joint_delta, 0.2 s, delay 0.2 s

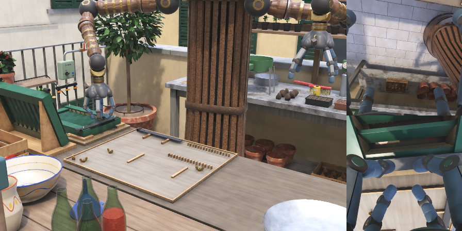R joints 80 88 -129 117 67 -57 -71, 459 -465 107, 0 0 -100, -43 90 0, 51, tips 0 -35 178, 35 -1 178, 0 35 178, -35 1 178. L joints 105 81 -83 130 88 -101 154, 395 549 404, 0 0 -100, 63 -77 0, 195, tips 0 110 179, 110 0 179, 0 -110 179, -110 0 179. Torso joints 554. Base. Camera 2086 582 728, -89 -35 -31, -37 93 1

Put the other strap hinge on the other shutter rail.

R491430538590422384875503t500499500i500500500m500501500r499500500 L499500500500500500500500 B500500500
